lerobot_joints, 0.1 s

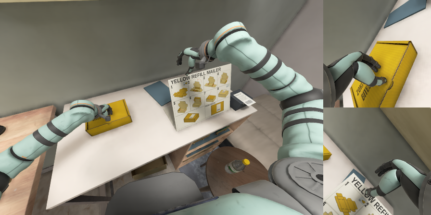R joints 57 68 -26 121 86 -86 66, 507 -203 332, 28 11 -95, 90 31 30, 50, tips 13 9 105, 17 72 106, 4 71 105. L joints 41 50 -42 110 58 -85 71, 508 190 80, 3 1 -100, -99 17 -3, 27, tips 13 -20 105, 18 -61 106, 3 -58 106. Torso joints 309. Base. Head -12 46. Camera 102 -17 575, 63 -14 -76, -21 -98 1
{"right_j1.pos": 57.2, "right_j2.pos": 67.8, "right_j3.pos": -26.0, "right_j4.pos": 120.6, "right_j5.pos": 85.8, "right_j6.pos": -86.3, "right_j7.pos": 65.6, "right_grip.pos": 62, "right_thumb_x.pos": 12.9, "right_thumb_y.pos": 8.6, "right_thumb_z.pos": 105.0, "right_index_x.pos": 17.3, "right_index_y.pos": 71.6, "right_index_z.pos": 105.7, "right_middle_x.pos": 3.7, "right_middle_y.pos": 71.0, "right_middle_z.pos": 105.3, "left_j1.pos": 40.5, "left_j2.pos": 49.8, "left_j3.pos": -42.0, "left_j4.pos": 109.8, "left_j5.pos": 58.5, "left_j6.pos": -84.9, "left_j7.pos": 71.4, "left_grip.pos": 33, "left_thumb_x.pos": 12.6, "left_thumb_y.pos": -19.8, "left_thumb_z.pos": 105.0, "left_index_x.pos": 17.5, "left_index_y.pos": -60.6, "left_index_z.pos": 105.7, "left_middle_x.pos": 3.3, "left_middle_y.pos": -58.2, "left_middle_z.pos": 105.8, "t1.pos": 309.4, "forward.pos": 0.0, "left.pos": 0.0, "turn_left.pos": 0.0, "pan.pos": -12.0, "tilt.pos": 46.0}

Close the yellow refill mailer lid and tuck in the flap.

{"right_j1.pos": 44.9, "right_j2.pos": 75.0, "right_j3.pos": -16.6, "right_j4.pos": 119.7, "right_j5.pos": 87.4, "right_j6.pos": -76.4, "right_j7.pos": 53.5, "right_grip.pos": 54, "right_thumb_x.pos": 12.9, "right_thumb_y.pos": 9.6, "right_thumb_z.pos": 105.0, "right_index_x.pos": 17.3, "right_index_y.pos": 69.6, "right_index_z.pos": 105.7, "right_middle_x.pos": 3.7, "right_middle_y.pos": 69.0, "right_middle_z.pos": 105.3, "left_j1.pos": 40.0, "left_j2.pos": 49.5, "left_j3.pos": -42.3, "left_j4.pos": 109.4, "left_j5.pos": 57.5, "left_j6.pos": -84.1, "left_j7.pos": 71.2, "left_grip.pos": 36, "left_thumb_x.pos": 14.6, "left_thumb_y.pos": -17.8, "left_thumb_z.pos": 105.0, "left_index_x.pos": 18.5, "left_index_y.pos": -60.6, "left_index_z.pos": 105.7, "left_middle_x.pos": 3.4, "left_middle_y.pos": -57.6, "left_middle_z.pos": 105.9, "t1.pos": 310.0, "forward.pos": 0.0, "left.pos": 0.0, "turn_left.pos": 0.0, "pan.pos": -11.9, "tilt.pos": 46.0}
